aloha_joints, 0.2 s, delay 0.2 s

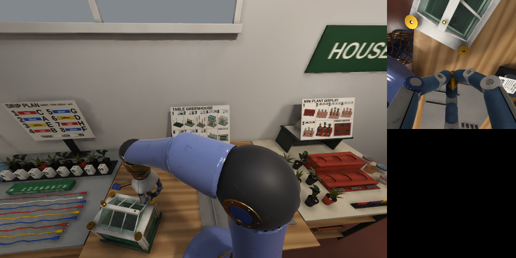R joints -45 8 4 110 -1 62 67, 311 288 283, 1 -1 -100, 96 -28 1, 6, tips 0 -9 146, 10 6 146, -11 7 147. Torso joints 584. Base. Camera 27 143 805, 81 -8 -58, -9 -100 0
[-0.791, 0.131, 0.077, 1.928, -0.025, 1.087, 1.162, 0.04, 0.000, -0.009, 0.146, 0.010, 0.006, 0.146, -0.011, 0.007, 0.147, 0.584, 0.000, 0.000, 0.000]

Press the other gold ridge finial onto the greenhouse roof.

[-0.956, 0.243, 0.059, 1.776, -0.021, 1.122, 1.305, 0.00, 0.000, 0.004, 0.140, -0.007, -0.001, 0.136, 0.005, -0.004, 0.136, 0.584, 0.000, 0.000, 0.000]
